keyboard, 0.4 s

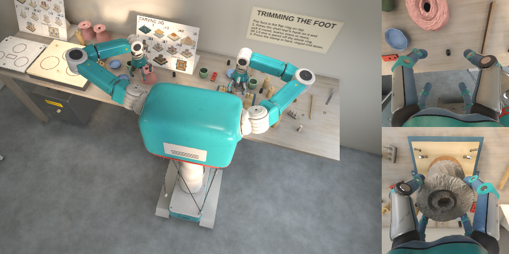R 259 1067 913, 0 100 0, -47 0 88, 94, tips 0 -57 124, 51 0 123, 0 51 123, -58 0 123. L -289 1069 1016, -1 100 0, 92 1 38, 90, tips 0 52 123, 51 0 123, 0 -52 123, -52 0 123. Base. Camera 1256, 0 86 52, 100 0 0

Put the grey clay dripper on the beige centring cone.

R> f31 x15
